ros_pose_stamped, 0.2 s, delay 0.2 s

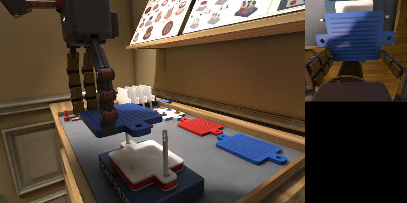R 375 -10 160, 0 0 -100, 16 -99 0, 119. Camera 350 -313 252, 38 90 -23, 92 -39 -4
pose: {position: {x: 0.3746, y: -0.0097, z: 0.1603}, orientation: {x: -0.997, y: -0.078, z: 0.002, w: 0.002}}
gripper: {position: 0.1190}

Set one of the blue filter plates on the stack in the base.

pose: {position: {x: 0.4084, y: -0.0039, z: 0.1565}, orientation: {x: -0.997, y: -0.078, z: 0.002, w: 0.002}}
gripper: {position: 0.1100}
